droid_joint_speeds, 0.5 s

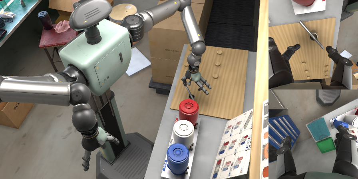R joints -2 135 23 124 -74 46 51, 383 -349 1368, -1 0 -100, 0 100 0, 126, tips 0 -75 145, 23 74 147, 0 74 147, -23 74 147. L joints 83 82 -115 120 -62 -16 135, 335 411 972, 0 -1 -100, -98 -18 0, 75, tips 0 47 145, 23 -102 129, 0 -46 146, -23 -102 129. Torso joints 921. Base. Camera 882 -560 2300, -48 43 -76, 76 63 -12

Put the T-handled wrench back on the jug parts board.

done
